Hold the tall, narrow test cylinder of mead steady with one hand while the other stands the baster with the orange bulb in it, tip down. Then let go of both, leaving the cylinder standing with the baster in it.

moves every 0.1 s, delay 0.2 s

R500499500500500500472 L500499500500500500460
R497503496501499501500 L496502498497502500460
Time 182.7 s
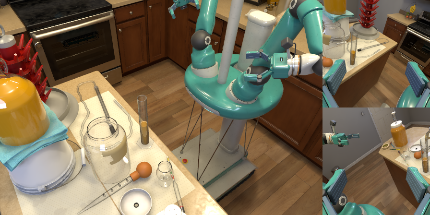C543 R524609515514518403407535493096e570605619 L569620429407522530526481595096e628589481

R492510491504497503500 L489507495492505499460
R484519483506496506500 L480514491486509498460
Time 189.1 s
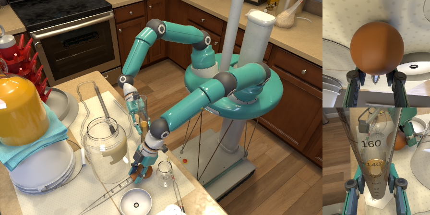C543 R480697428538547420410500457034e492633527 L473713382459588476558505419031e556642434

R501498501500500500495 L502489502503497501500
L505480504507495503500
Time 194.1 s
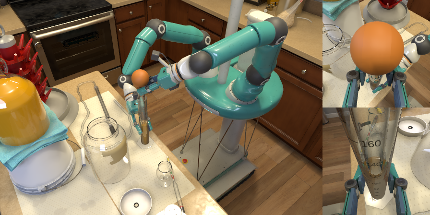C543 R480697428538547420410500457034e492633527 L482644428418555516519500598031e594599451

L501508501
L501503501
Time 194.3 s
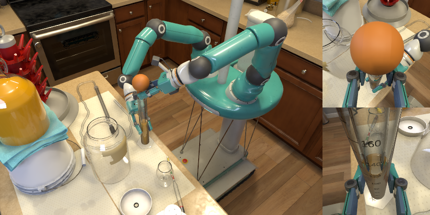C543 R480697428538547420410500457034e492633527 L482649429418556515519500598031e593599450

L501500501
hold
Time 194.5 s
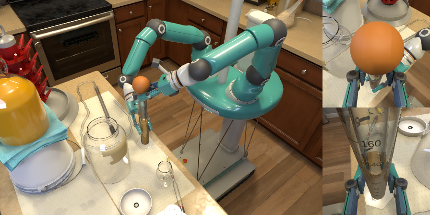C543 R480697428538547420410500457034e492633527 L482650429418556515518500598031e593600450

hold
L501498501500500500527
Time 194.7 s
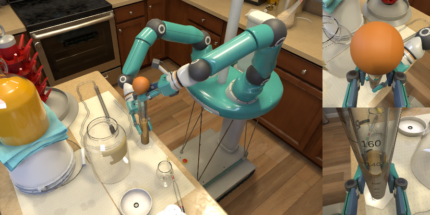C543 R480697428538547420410500457034e492633527 L482650429418556515518500598031e593600450

hold
hold
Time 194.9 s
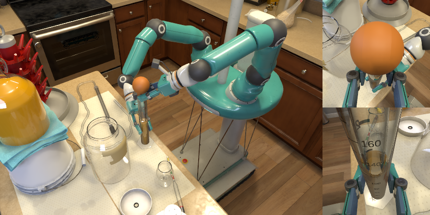C543 R480697428538547420410500457034e492633527 L482650429418556515518500598031e593600450

hold
hold
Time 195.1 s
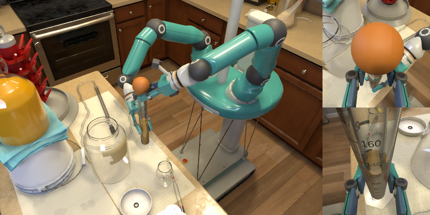C543 R480697428538547420410500457034e492633527 L482650429418556515518500598037e593600450

hold
hold
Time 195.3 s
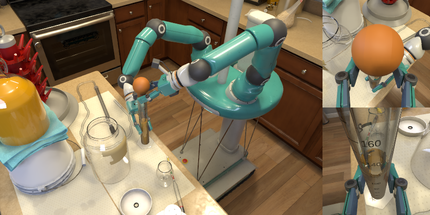C543 R480697428538547420410500457034e492633527 L482650429418556515518500598058e593600450

hold
R500498500500500500534 L510493499
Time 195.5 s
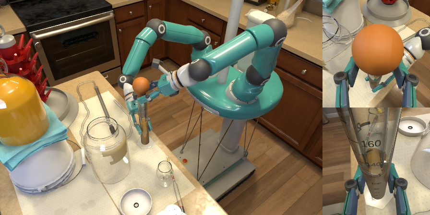C543 R480697428538547420410500457034e492633527 L482650429418556515518500598058e593600450

L520485497
R501498501 L533476494
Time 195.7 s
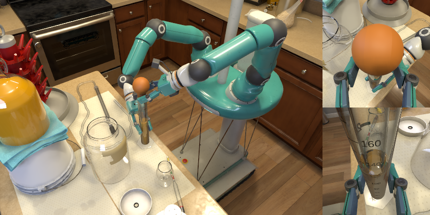C543 R480697428538547420410500457034e492633527 L482650429418556516519500598058e593600450

L541471493
L545469492
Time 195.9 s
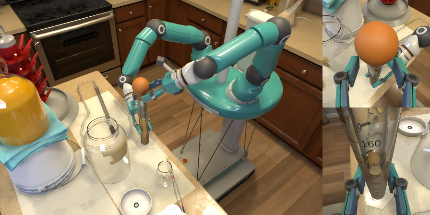C543 R480697428538547420410500457036e492633527 L487646428418556515518500598058e596598451

R500498502 L544470492
R497494509 L536475494
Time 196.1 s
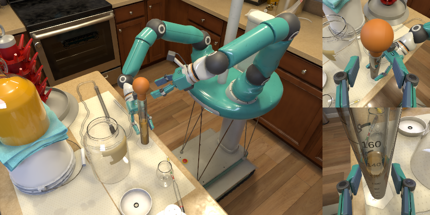C543 R480697428538547420410500457058e492633527 L497640426418555515518500598058e603596453

R492488519 L525481496
R486480531 L513490499
